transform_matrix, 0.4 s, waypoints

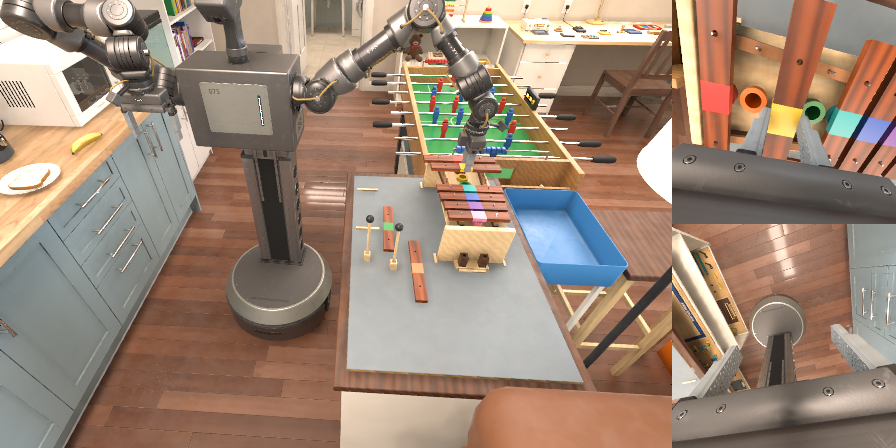R 359 -145 381, 0 0 -100, 0 -100 0, 110. L 119 753 196, 0 0 -100, 100 5 0, 33. Base. Camera 1196 444 866, -74 -9 -67, -12 99 0
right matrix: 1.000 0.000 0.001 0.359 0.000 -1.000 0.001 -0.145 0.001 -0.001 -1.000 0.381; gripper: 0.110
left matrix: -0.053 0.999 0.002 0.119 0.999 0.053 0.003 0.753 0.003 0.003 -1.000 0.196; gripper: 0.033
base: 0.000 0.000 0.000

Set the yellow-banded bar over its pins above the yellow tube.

right matrix: 1.000 0.000 0.001 0.359 0.000 -1.000 0.002 -0.146 0.001 -0.002 -1.000 0.381
left matrix: -0.053 0.999 0.002 0.118 0.999 0.053 0.004 0.752 0.004 0.003 -1.000 0.191; gripper: 0.025
